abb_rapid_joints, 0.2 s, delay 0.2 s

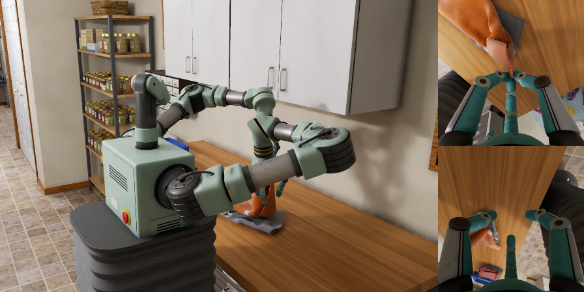R joints 115 38 -92 133 -109 100 84, 378 -120 250, 19 7 -98, -93 34 -16, 57, tips 0 -36 147, 32 18 147, -31 18 147. L joints 115 22 -101 86 -107 104 28, 556 89 280, 16 0 -99, 99 -3 16, 0, tips 0 11 147, 5 -3 144, -4 -2 144. Torso joints 481. Base. Camera -418 -1058 765, 52 81 -28, 84 -54 1
T_ROB_R: MoveAbsJ [115.4,37.5,-91.9,132.7,-108.6,100.5,83.8], vmax, fine, tool0;
T_ROB_R: g_MoveTo 56.8;
T_ROB_R: Set_thumb [0.0,-36.3,146.7];
T_ROB_R: Set_index [31.7,18.2,146.8];
T_ROB_R: Set_middle [-31.5,18.3,146.8];
T_ROB_L: MoveAbsJ [115.3,21.6,-100.9,86.1,-107.3,104.1,28.4], vmax, fine, tool0;
T_ROB_L: g_MoveTo 0.0;
T_ROB_L: Set_thumb [0.0,11.0,147.5];
T_ROB_L: Set_index [5.4,-2.5,144.0];
T_ROB_L: Set_middle [-4.3,-1.6,143.5];
Set_torso [480.9];
Set_base [0.0,0.0,0.0];

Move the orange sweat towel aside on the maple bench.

T_ROB_R: MoveAbsJ [115.4,37.5,-91.9,132.7,-108.6,100.5,83.9], vmax, fine, tool0;
T_ROB_R: g_MoveTo 56.6;
T_ROB_R: Set_thumb [0.0,-36.5,146.9];
T_ROB_R: Set_index [32.0,18.3,146.8];
T_ROB_R: Set_middle [-31.8,18.9,146.6];
T_ROB_L: MoveAbsJ [113.2,20.6,-100.9,85.9,-107.6,103.0,29.4], vmax, fine, tool0;
T_ROB_L: g_MoveTo 31.4;
T_ROB_L: Set_thumb [0.0,-18.0,127.2];
T_ROB_L: Set_index [-22.5,13.5,118.8];
T_ROB_L: Set_middle [23.4,13.1,118.3];
